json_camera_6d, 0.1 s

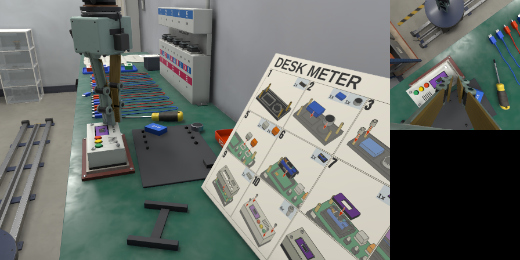R -217 -40 758, -2 92 40, 41 -36 84, 15. Base. Camera 346, 1 -92 -40
{"arm": {"position": [-0.217, -0.040, 0.758], "rotation": [-0.912, -0.177, 0.371, 0.410, -0.357, 0.839], "gripper": 0.015}, "base": [0.000, 0.000, 0.000]}

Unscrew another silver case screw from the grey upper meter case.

{"arm": {"position": [-0.217, -0.040, 0.758], "rotation": [-0.723, -0.285, 0.630, 0.691, -0.278, 0.667], "gripper": 0.015}, "base": [0.000, 0.000, 0.000]}
